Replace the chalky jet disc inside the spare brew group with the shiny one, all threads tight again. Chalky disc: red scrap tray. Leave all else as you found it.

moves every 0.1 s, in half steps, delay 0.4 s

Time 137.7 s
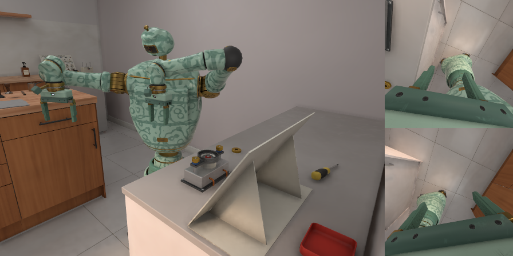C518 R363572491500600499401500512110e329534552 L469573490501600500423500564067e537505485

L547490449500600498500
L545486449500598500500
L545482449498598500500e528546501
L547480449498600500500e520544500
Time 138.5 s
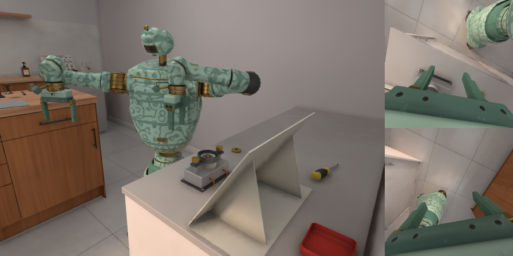C518 R363572491500600499401500512110e329534552 L489569467500600500557500582067e557527483

L543470451498600500500e509474509
L545470449498600500500e509478509
L543470451498600500500e505476508
L540474456496588500500e503480506
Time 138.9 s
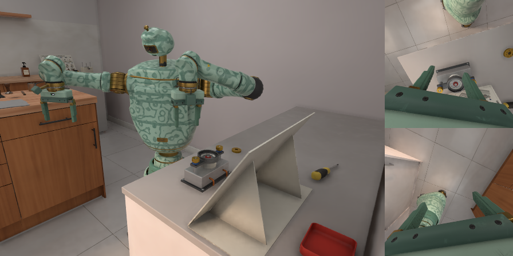C518 R363572491499600499401500512110e329534552 L498564456500600501598500522067e560532483

L532478462496576500500e500484504
L523484473498556500500e498486502
L514488484498536500500e498492500
L507494493498518500500e500496500
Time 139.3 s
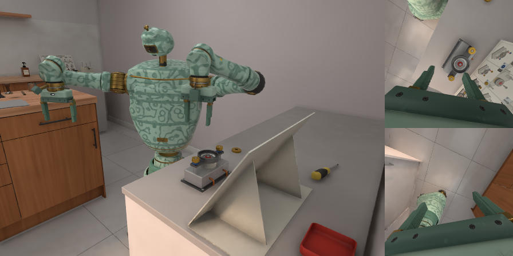C518 R363572491499600499401500512110e329534552 L507558445500600501587501452067e562527485

hold
hold
hold
hold
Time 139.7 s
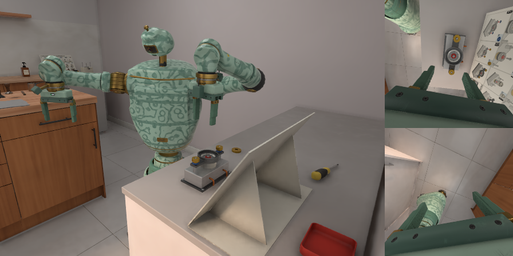C518 R363572490499600499401500512110e329534552 L512555440500600500564500424067e562525486

hold
L511516509500500500470
L524534518
L541556528
L552570535
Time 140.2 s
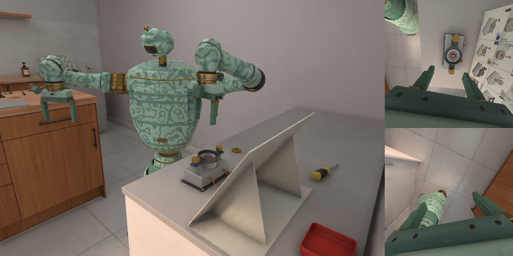C518 R363572491499600499401500512110e329534552 L512555440500600500564500423067e562524486

L554576538
L550572535
L539564528
L526554519
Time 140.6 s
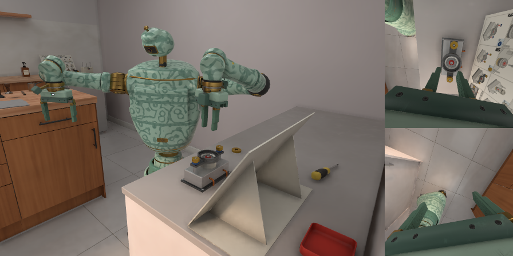C518 R363572491500600499401500512110e329534552 L518564444500600500564500423037e568529489

L513538509
L504528504
L500514502
hold
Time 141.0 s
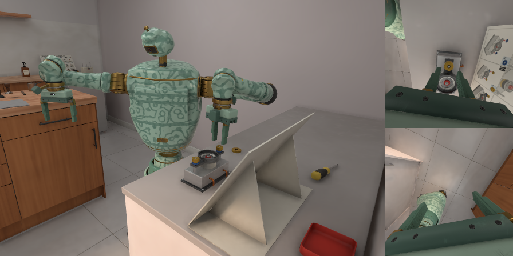C518 R363572491500600499401500512110e329534552 L527579451500600500564500423037e580540496

hold
L500498500500500500463
hold
hold
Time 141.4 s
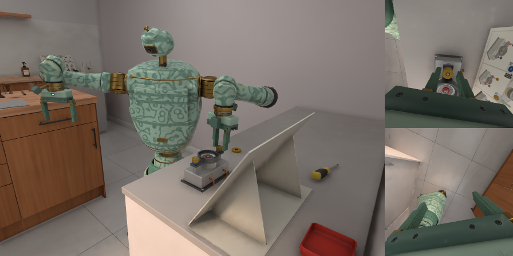C518 R363572491499600499401500512110e329534552 L528584452500600500564500423037e582544498

hold
hold
hold
L504498498500450498500
L504498498500402498500
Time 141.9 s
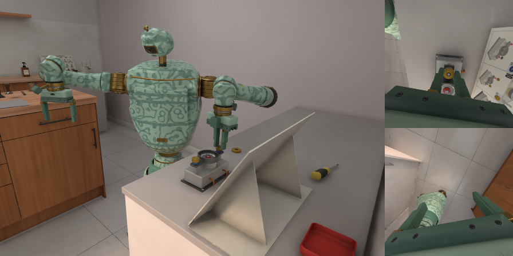C518 R363572491499600499401500512110e329534552 L528584452499600500563501423024e582544498

L504498498500384498500
L504498496500380498500
L504498496500380498500
L504498496500380498500
L506498495500382498500
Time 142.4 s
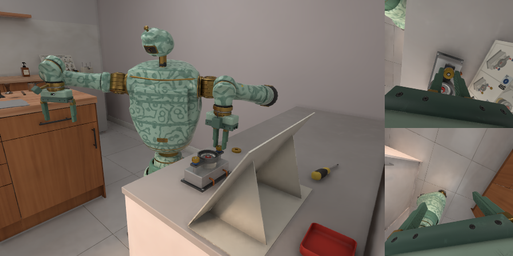C518 R363572491499600499401500512110e329534552 L528584452500600500585501448024e582542498

L506498495500380498500
L506498495500382498500e501470506
L506498495500380498500
L506498495500380498500
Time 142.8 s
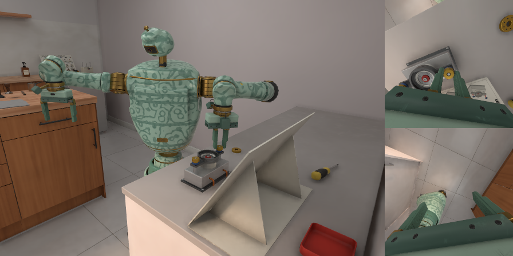C518 R363572491499600499401500512110e329534552 L528584452499600500595500531024e582537499

L506498497502380498500
L506498497502380498500
L506498497500380498500
L506498497500380500500
